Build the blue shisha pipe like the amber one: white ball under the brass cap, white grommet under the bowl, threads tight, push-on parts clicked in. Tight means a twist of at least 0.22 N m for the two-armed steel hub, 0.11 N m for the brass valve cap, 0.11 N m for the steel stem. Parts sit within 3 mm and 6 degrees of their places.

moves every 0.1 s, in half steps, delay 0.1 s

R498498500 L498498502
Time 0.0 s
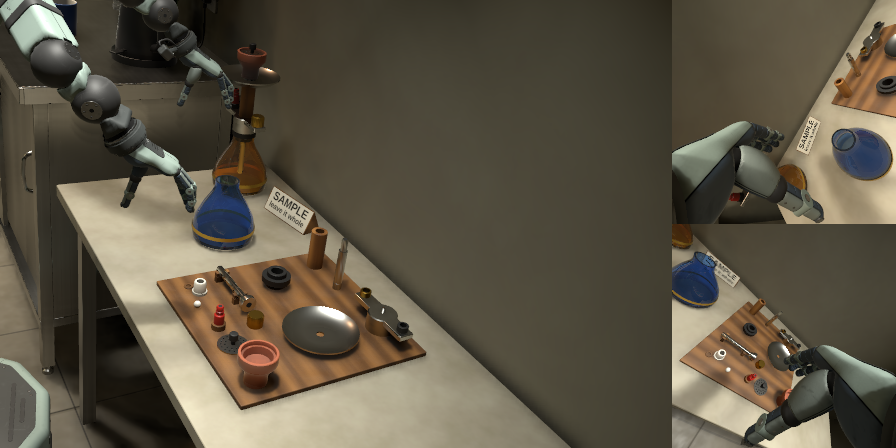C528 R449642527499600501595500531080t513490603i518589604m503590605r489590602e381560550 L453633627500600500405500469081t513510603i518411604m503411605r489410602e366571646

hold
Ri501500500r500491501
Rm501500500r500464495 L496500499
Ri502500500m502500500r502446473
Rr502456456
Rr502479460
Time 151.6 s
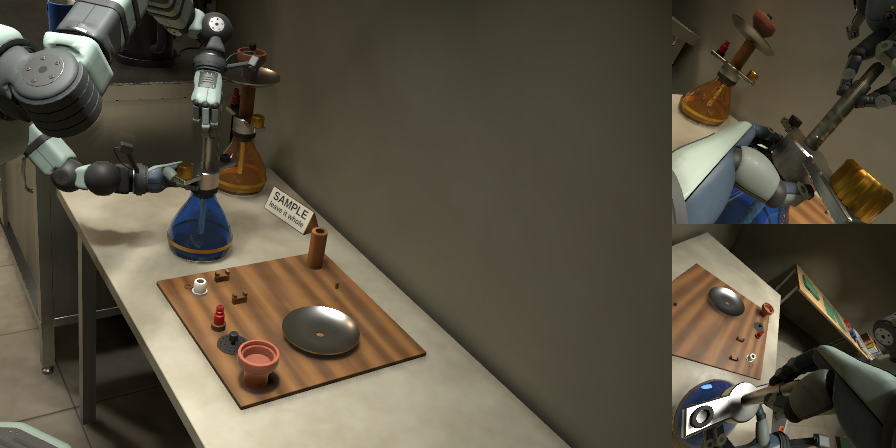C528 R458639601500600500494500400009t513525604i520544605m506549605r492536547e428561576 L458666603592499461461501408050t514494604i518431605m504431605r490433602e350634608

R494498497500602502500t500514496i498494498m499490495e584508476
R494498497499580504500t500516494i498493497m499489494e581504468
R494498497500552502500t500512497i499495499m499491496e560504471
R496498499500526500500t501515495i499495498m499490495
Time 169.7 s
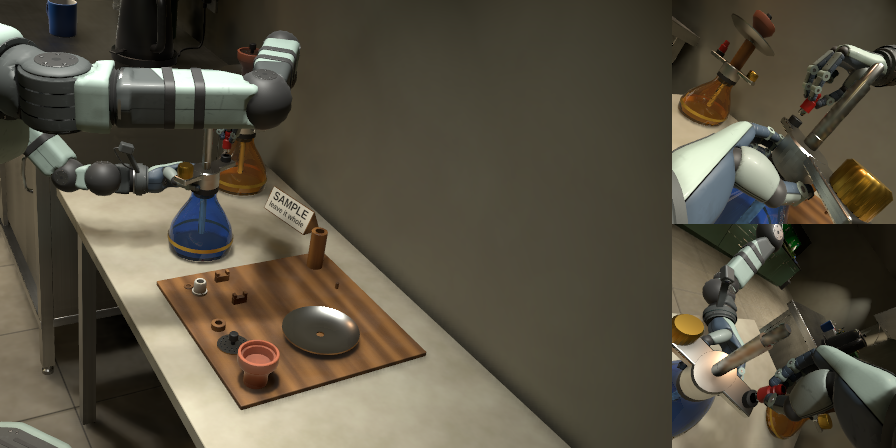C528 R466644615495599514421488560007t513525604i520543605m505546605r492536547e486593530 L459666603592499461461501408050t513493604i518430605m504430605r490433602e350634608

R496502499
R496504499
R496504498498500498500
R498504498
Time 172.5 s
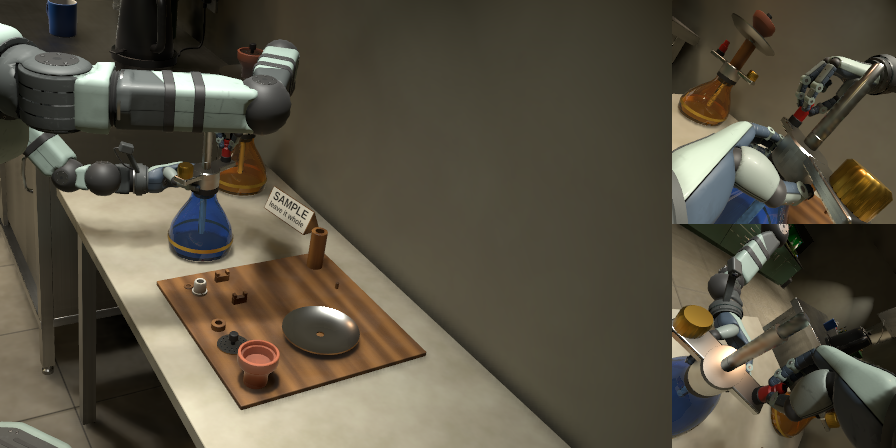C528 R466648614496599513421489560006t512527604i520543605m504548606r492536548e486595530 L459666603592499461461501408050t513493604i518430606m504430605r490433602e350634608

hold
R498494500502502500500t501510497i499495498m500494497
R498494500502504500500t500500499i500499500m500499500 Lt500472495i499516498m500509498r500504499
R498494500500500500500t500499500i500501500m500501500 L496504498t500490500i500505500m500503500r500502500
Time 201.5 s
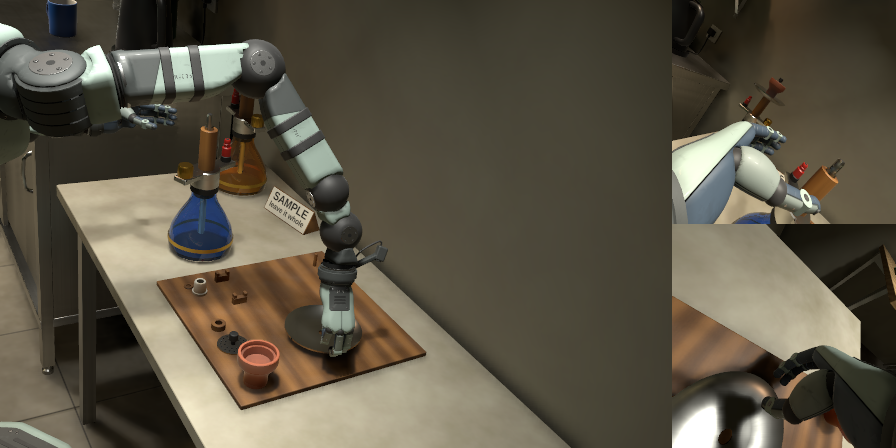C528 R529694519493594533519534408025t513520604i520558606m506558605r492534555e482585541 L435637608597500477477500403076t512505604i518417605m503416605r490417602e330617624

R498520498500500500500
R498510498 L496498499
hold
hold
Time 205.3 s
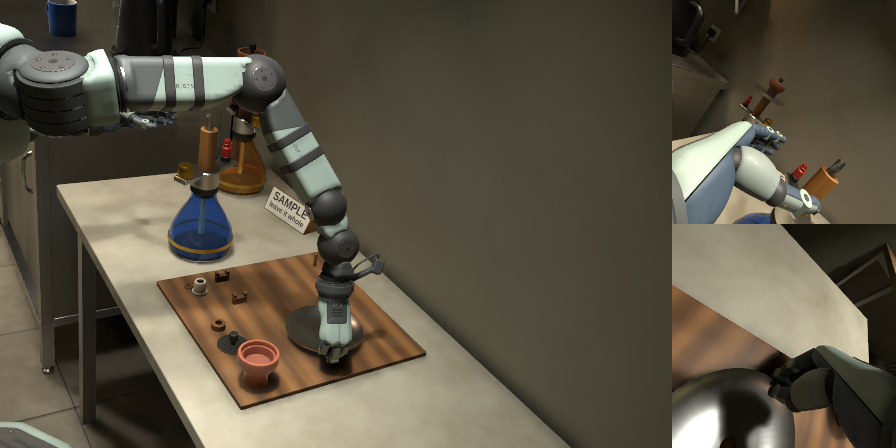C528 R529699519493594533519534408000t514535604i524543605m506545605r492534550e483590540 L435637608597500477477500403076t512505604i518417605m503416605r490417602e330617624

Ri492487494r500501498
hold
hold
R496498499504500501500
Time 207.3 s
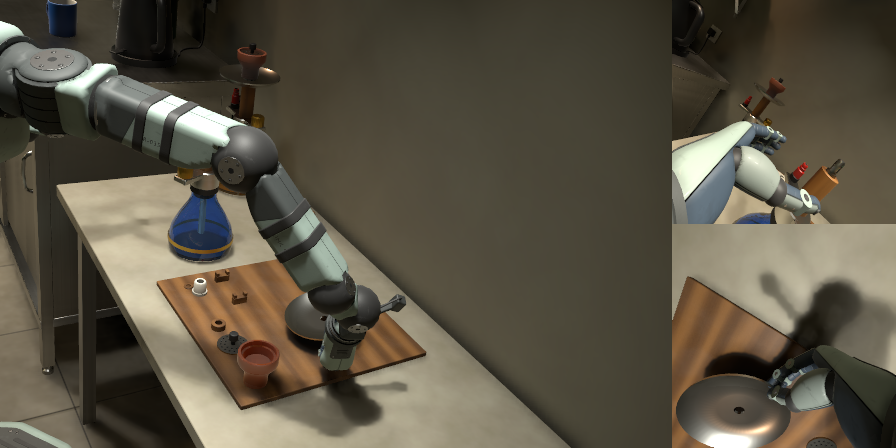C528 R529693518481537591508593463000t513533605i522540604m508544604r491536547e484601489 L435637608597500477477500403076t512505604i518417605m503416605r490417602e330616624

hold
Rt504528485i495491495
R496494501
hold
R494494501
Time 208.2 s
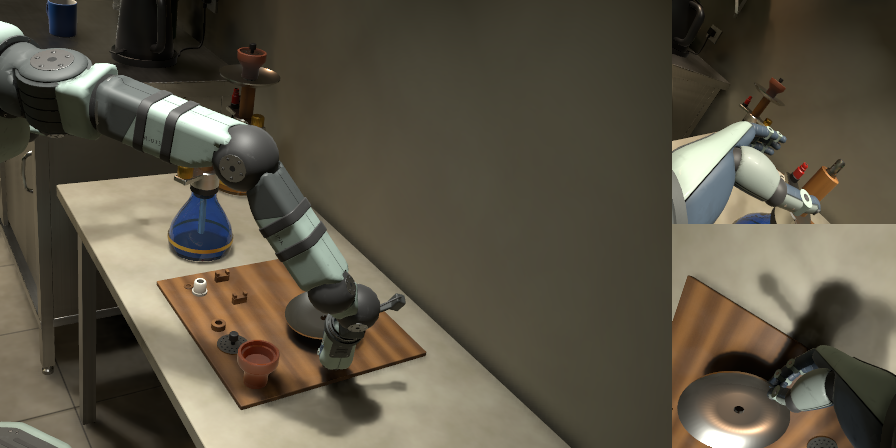C528 R529692518481537591508593463000t513533604i520541604m507544604r491536547e484601490 L435637608597500477477500403076t512505604i518417605m503416605r490417602e330616624

R496472499
R491450505
R487428510
R477408521500498502500
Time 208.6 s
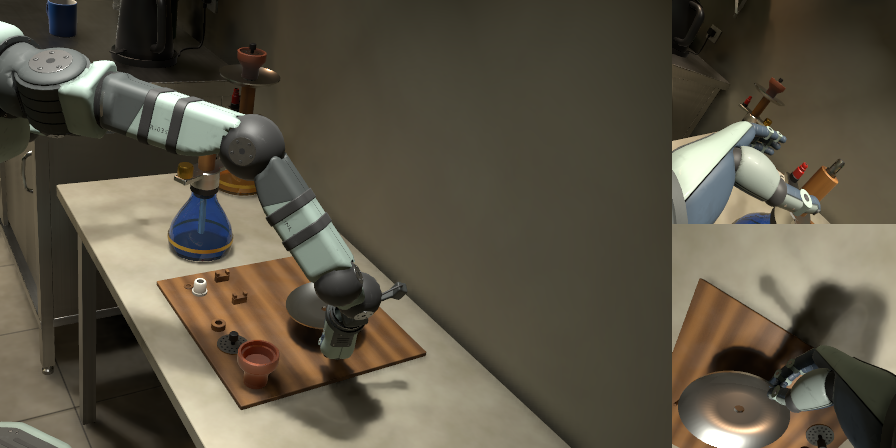C528 R528685519481538591508593463000t513533604i520541604m507544604r491536547e486598494 L435637608597501477477500403076t512505604i518417605m503416605r490417602e330616624

R468396526499498504500t505528485m497488493e503416569
R460392531499500504500e489394559
R451390538499502504500e473382551
R441394551499500506500e461384550
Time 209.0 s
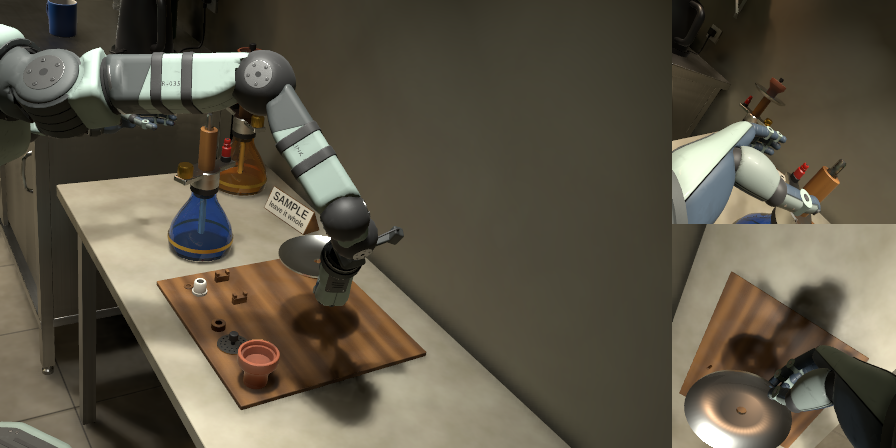C528 R522663526480538590506592462000t512533604i520542604m503544604r491536547e486580509 L435637608597500477477500403076t512505604i518417605m503416605r490417602e330617624

R434400560499498506500e451392556
R429408566497498506500i497489495m501489494e441406565
R426412571
R424420573499500504500
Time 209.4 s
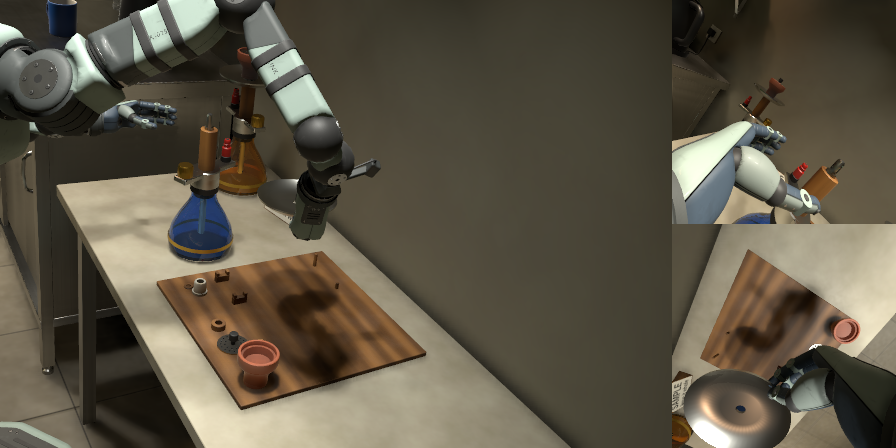C528 R508642540479540589503592460000t513534604i522542604m505544604r491536547e475555523 L435637608597500477477500403076t512505604i518417605m503416605r490417602e330617624

R422424577499500506500
R417428580499500506500
R415432582499500504500
R415440584499498504500e402462554
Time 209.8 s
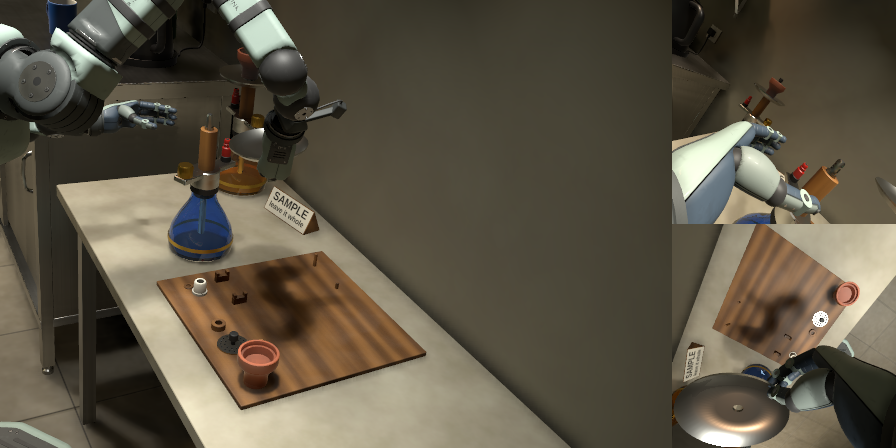C528 R490627557478540589499591459000t514534604i523541604m507545605r491536547e457540536 L435637608597500477477500403076t512505604i518417605m503416605r490417602e330617624

R413446586499498506500e401472550
R413460586
R417478580499500504500e414484525
R429498568e435490516
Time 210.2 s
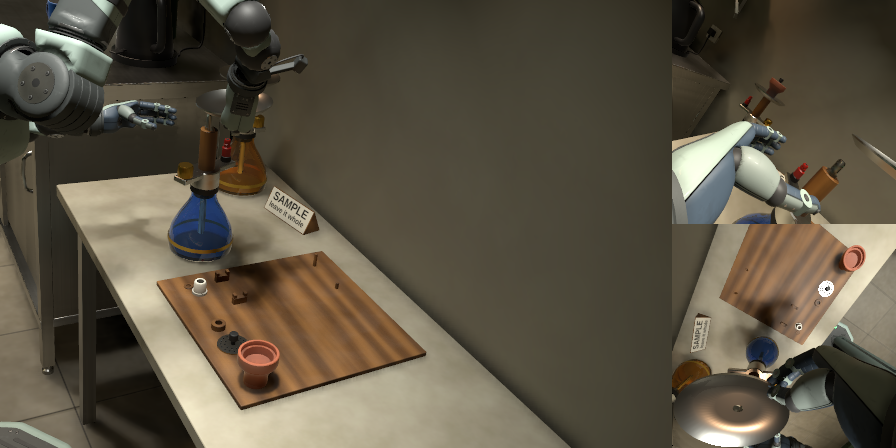C528 R472617575476541588497590457000t514533604i523541604m507545605r491536547e435533547 L435637608597500477477500403076t512505604i518417605m503416605r490417602e330617624

R447514550e462500517
R468522528
R486520512
R498510502
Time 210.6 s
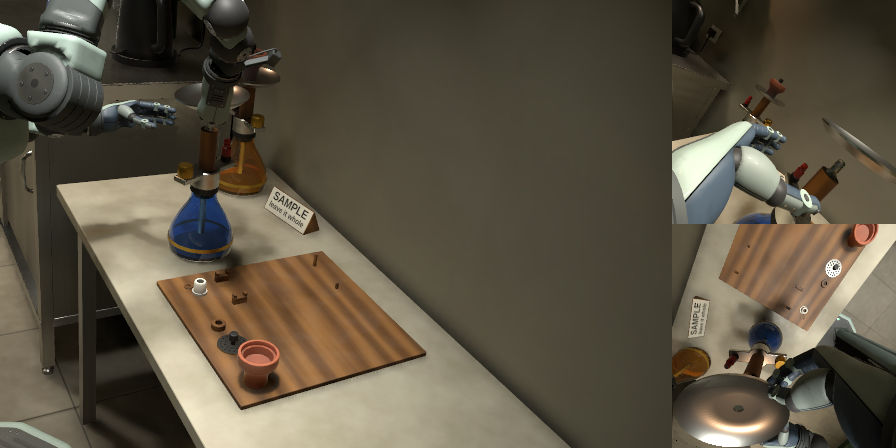C528 R462620585476541588496590457000t514534604i523541604m507545605r491536547e425533550 L435637608597500477477500403076t512505604i518417605m503416605r490417602e330617624

R498502498t506528485i494491496m497487493
hold
hold
Ri497487494m500489494
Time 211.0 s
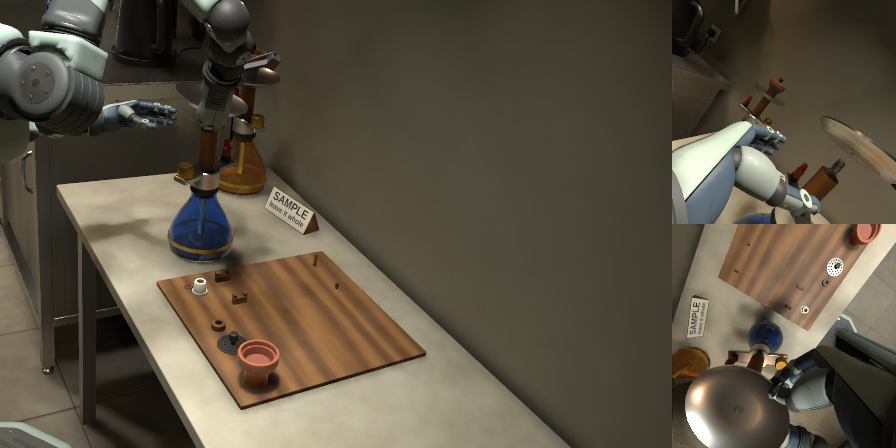C528 R462621585476541588496590457000t514534604i518544605m504543604r491536547e425534551 L435637608597500477477500403076t512505604i518417605m503416605r490417602e330617624

Rt505528485m501491495
hold
R501500496
R501502496t501527485
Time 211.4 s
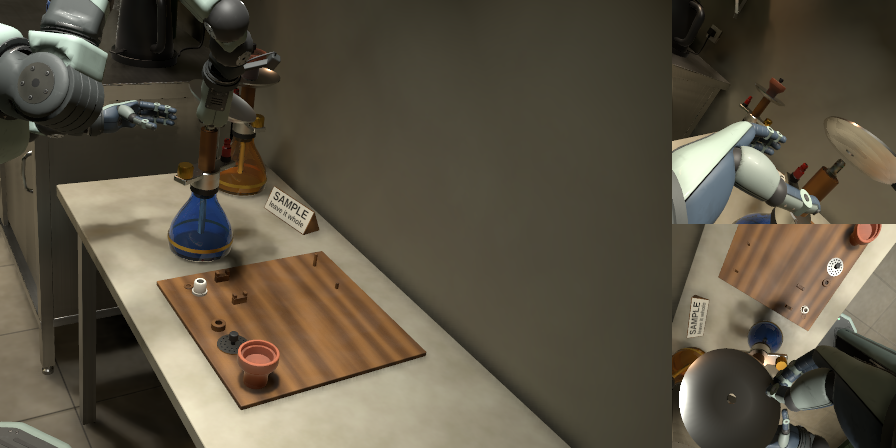C528 R462622585476541588496590457000t517534604i518545606m507542604r491536547e426534551 L435637608597500477477500403076t512505604i518417605m503416605r490417602e330617624

R500500498
hold
hold
Rt499527486i499485493
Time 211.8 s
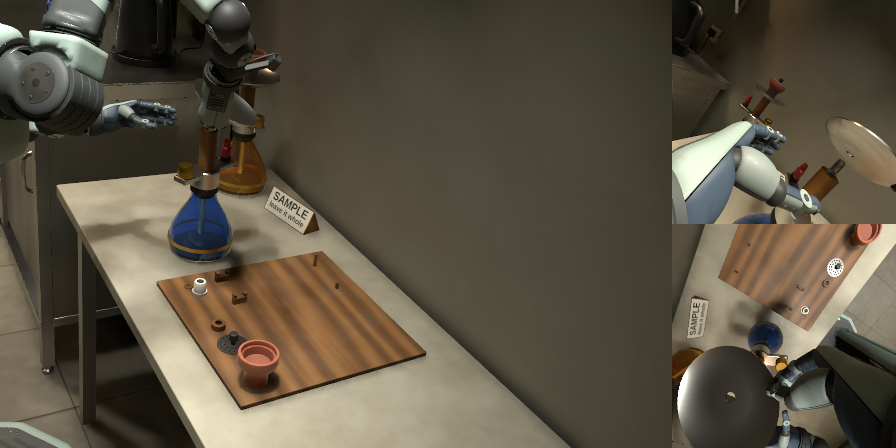C528 R462622585476541588496590457000t517534604i518545606m507542604r491536547e426534551 L435637608597500477477500403076t512505604i518417605m503416605r490417602e330617624

Re504492484
Re511480463
Rt498526486m498492495e514476451
Re516480452
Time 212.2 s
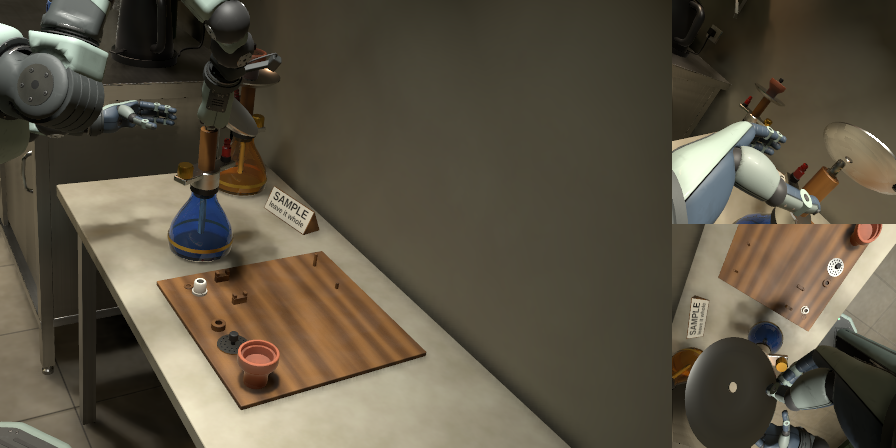C528 R462622585476541588496590457000t517535604i515544605m506540603r491536547e427532547 L435637608597500477477500403076t512505604i518417605m503416605r490417602e330617624

R494500497501500494500t496526486e500488472
R490502499500500486500e476494497
R484504498499500480500
R480504497501500476500t495526486i501485493
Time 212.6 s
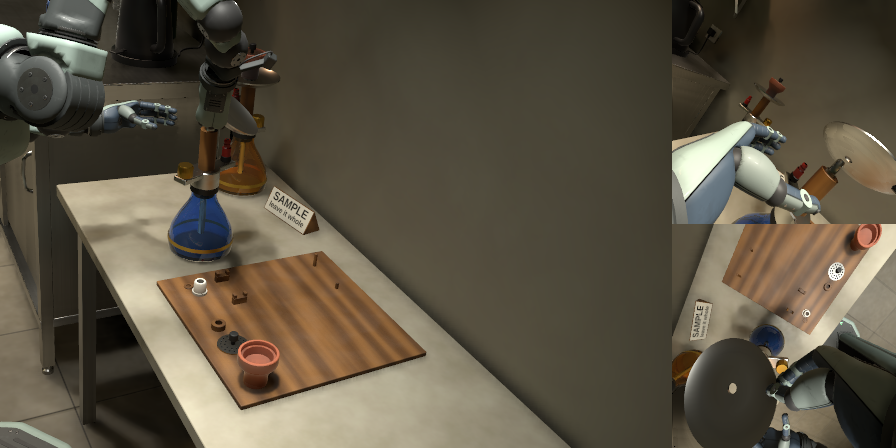C528 R461623584479542588502590457000t517535604i515544605m506540603r491536547e426528541 L435637608597501477477500403076t512505604i518417605m503416605r490417602e330617624

R480504497501500474500
R482504496502500472500t493526486i500485493
R486502496501500478500t493527485i497491496m498491494e445516533
R492500499500500488500i497494498e463520536
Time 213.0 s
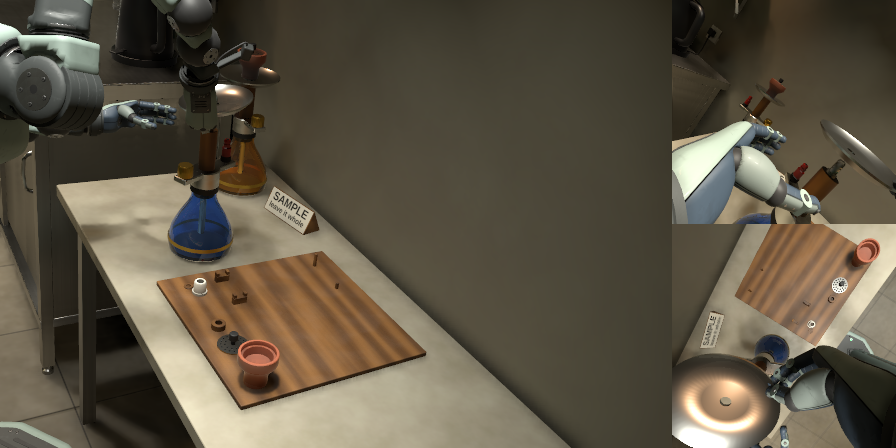C528 R458624584487545588519588458000t516533605i521543605m507542604r491536547e414529544 L435637608597500477477500403076t512505604i518417605m503416605r490417602e330617624

Ri498492496
hold
hold
hold
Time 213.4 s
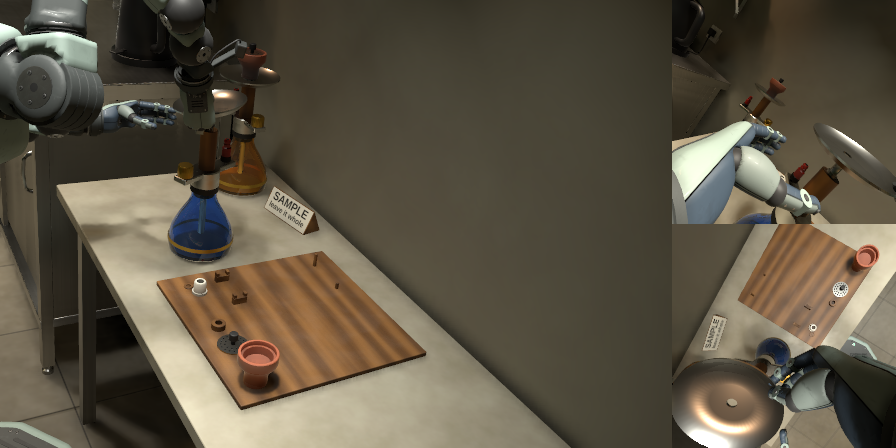C528 R457624584488546588522588457000t513534604i522544605m503542603r491536547e409531549 L435637608597500477477500403076t512505604i518417605m503416605r490417602e330617624

Rt497526486i496492497m501488493
hold
hold
Ri497489495
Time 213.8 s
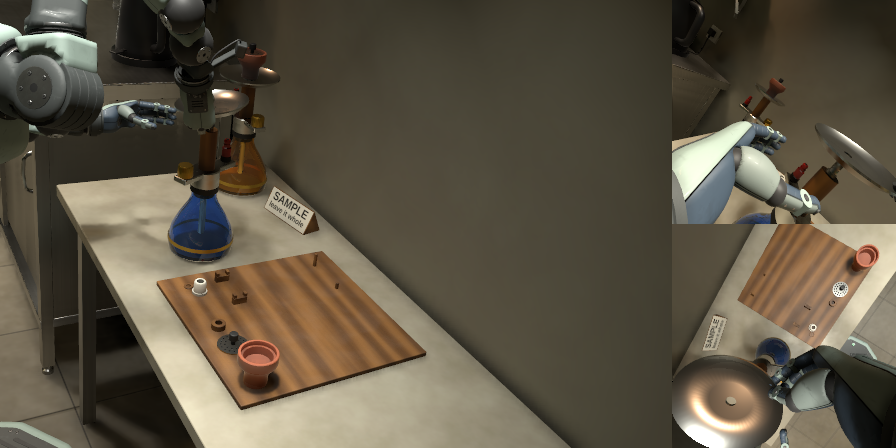C528 R457624584488546588522588457000t512534604i520545605m505543604r491536547e409531548 L435637608597500477477500403076t512505604i518417605m503416605r490417602e330617624

hold
hold
R500498498502498500500
R502500498502494502500
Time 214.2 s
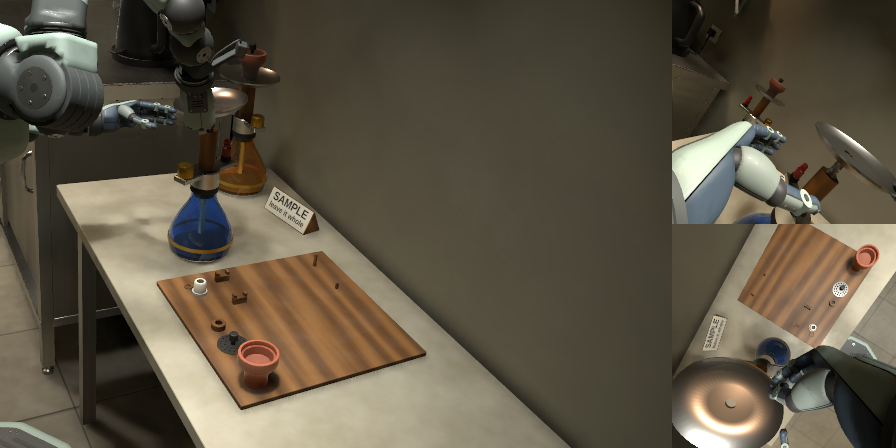C528 R457624584488546588522588457000t512534604i519544605m505543604r491536547e409531548 L435637608597500477477500403076t512505604i518417605m503416605r490417602e330617624

R506500497499488504500
R510500497497484506500
R514500498497482508500
R514500498499480508500
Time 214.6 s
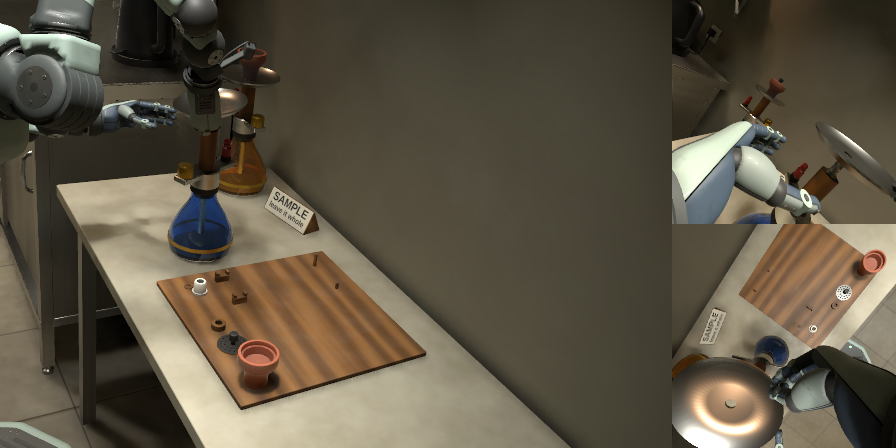C528 R459624584478546586523588458000t512534604i519544605m505543604r491536547e415530548 L435637608597500477477500403076t512505604i518417605m503416605r490417602e330617624

R514500498499478508500
R514498500497478508500
R512498500497480506500
R510500501497482506500
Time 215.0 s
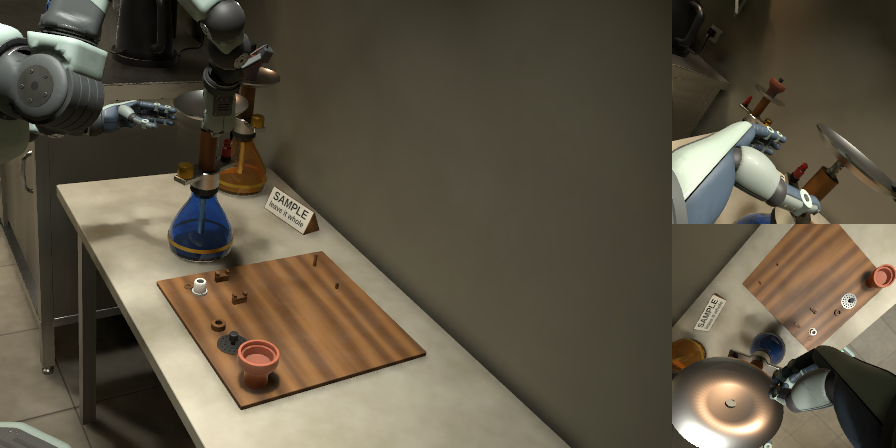C528 R462625584460546579524588460000t512534604i519544605m505543604r491536547e427531546 L435637608597500477477500403076t512505604i518417605m503416605r490417602e330617624

R506500501498486504500m499486492
R502498500500492502500
R500498498
R498498498
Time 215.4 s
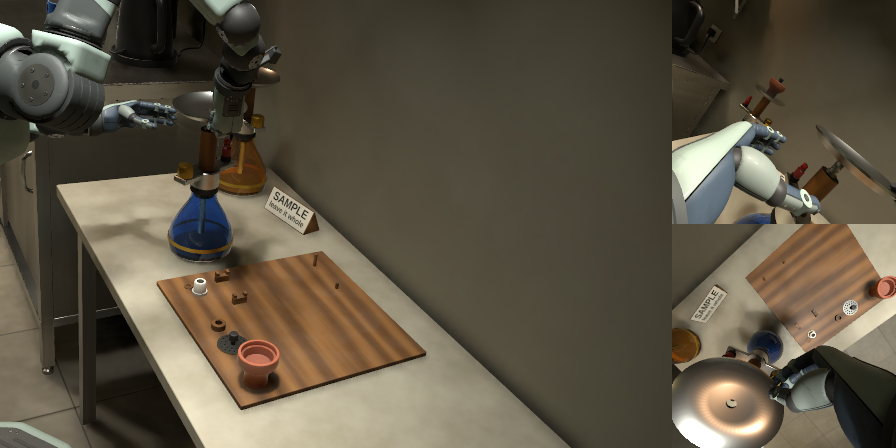C528 R463625585454546576525589461000t512534604i519544605m504543604r491536547e431532547 L435637608597500477477500403076t512505604i518417605m503416605r490417602e330617624

R498498498500500500500
Rt498525487i499490496m499486491
hold
hold
